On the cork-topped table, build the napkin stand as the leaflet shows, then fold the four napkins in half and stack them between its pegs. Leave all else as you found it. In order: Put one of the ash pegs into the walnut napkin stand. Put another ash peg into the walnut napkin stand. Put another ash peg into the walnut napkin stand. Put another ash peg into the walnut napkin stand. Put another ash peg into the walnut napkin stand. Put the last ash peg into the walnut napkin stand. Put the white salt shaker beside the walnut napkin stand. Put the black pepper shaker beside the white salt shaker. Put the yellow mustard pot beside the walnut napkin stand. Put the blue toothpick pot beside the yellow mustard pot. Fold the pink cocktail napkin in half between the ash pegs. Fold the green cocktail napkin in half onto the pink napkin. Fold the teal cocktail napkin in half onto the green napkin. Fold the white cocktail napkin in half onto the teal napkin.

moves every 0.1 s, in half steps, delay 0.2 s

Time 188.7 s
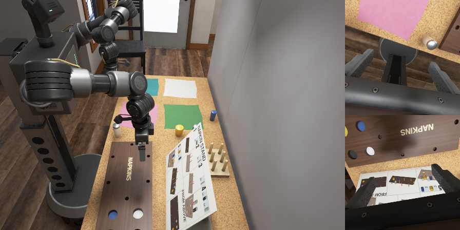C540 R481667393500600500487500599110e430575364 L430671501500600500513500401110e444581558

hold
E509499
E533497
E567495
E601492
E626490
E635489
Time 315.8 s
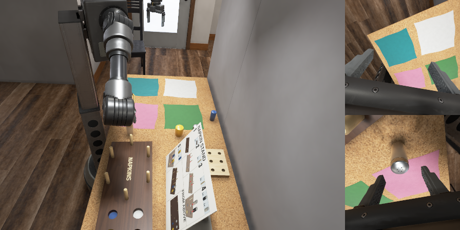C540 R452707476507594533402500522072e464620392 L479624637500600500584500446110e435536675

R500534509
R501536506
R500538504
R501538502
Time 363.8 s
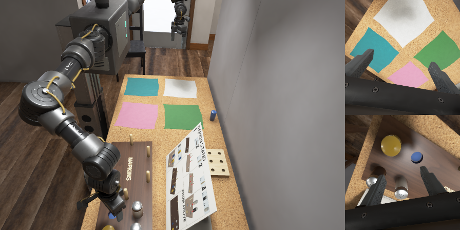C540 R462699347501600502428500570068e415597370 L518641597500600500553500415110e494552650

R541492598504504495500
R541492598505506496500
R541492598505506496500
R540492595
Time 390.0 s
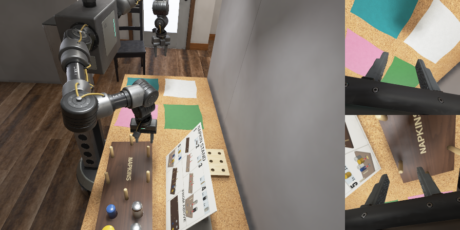C540 R481687422500600507400500500056e440608377 L490660586500600500591500541056e492562639

R506508544498500500500e543498518 L483526479500458500500
R502508546e543494518 L483526479500456500500
R498510546e543494520 L483526479500456498500
R494510546498502500500e541496520 L483526481500458498500
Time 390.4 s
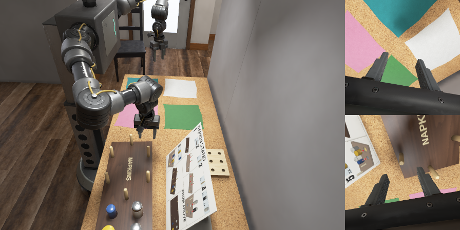C540 R483689431500600505400500501056e449608380 L487666582500600500576500565056e496565633

R492510546e541492520 L483526481500458500500
R488512546e543490524 L483526479498458500500
R488512546e543492526 L485526479498456500500
R488512546498500500500e547494530 L483526479500456500500
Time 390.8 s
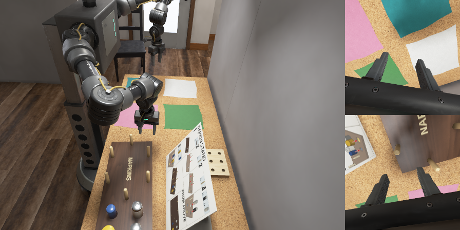C540 R482691439500600504400500502056e457606385 L484671578500600500555500584056e500569627

R488510546498502500500e549490532 L483526479500456500500
R490510546e551488538 L483526479500458500500
R488512544e550486540 L485526479500458500500
R488512546e550490544 L485528479500458500500
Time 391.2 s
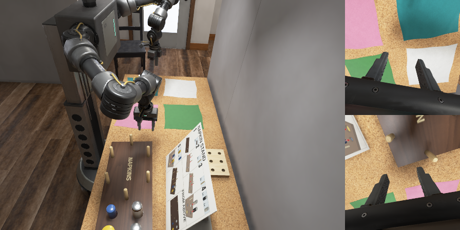C540 R479694448500600503400500503056e467605391 L481676574500600500528500596056e504573619

R488512546498502500500e550500546 L483528479500456500500
R490510546e548504548 L483526479500456500500
R488512546e546506552 L483526479500456500500
R488512546e546496554 L483528479500458500500
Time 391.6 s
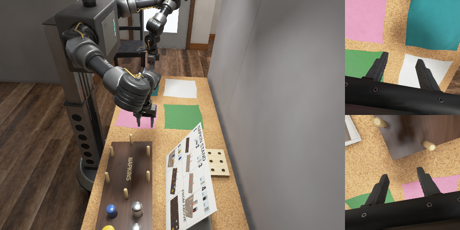C540 R478696457500600502400500504056e476604400 L477681570500600500500500600056e507578611

R488510544498500500500 L481528477500458500500
R488510544 L481528477500458500500e508524450
R488512546 L481528475500458500500
R486514545500502500500 L481528475500458500500
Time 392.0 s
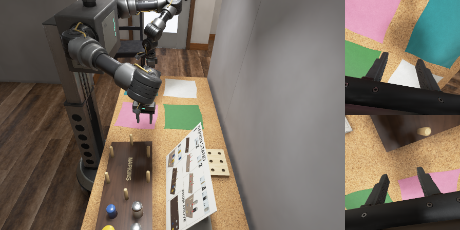C540 R476698465500600501400500504056e483604408 L474686566500600500475500597056e508582605

R486514543 L481530475500456500500
R482516541 L481530477500456500500
R482516541498500500500 L481530477500458500500
R477520537 L481528475500458500500
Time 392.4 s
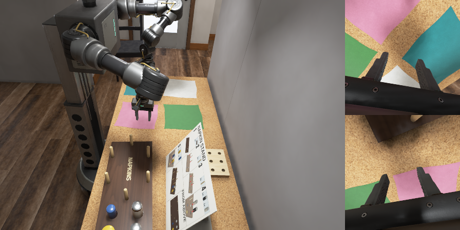C540 R473701474500600501400500505056e491609421 L470692561500600500445499584056e509589594

R477520537 L481530475500458500500
R473522533e516524551 L481528475500458500500
R471524533e518516557 L481528477500458500500
R471524531e518510561 L481528477500456498500
